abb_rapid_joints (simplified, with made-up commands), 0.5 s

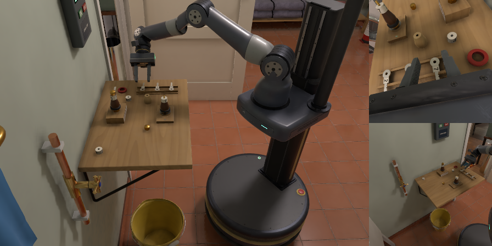R joints 64 73 40 46 100 54, 445 -419 59, 45 69 -56, 83 -55 -1, 44. Torso joints 532. Base. Camera 950 648 783, -43 -63 -65, -82 57 -1
MoveAbsJ [63.7,72.9,39.7,46.4,99.7,54.3], v10, fine, tool0;
g_MoveTo 43.8;
Set_torso [531.6];
Set_base [0.0,0.0,0.0];

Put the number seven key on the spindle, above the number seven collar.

MoveAbsJ [64.1,74.9,39.6,46.6,97.8,52.9], v40, fine, tool0;
Set_base [0.1,0.1,0.0];
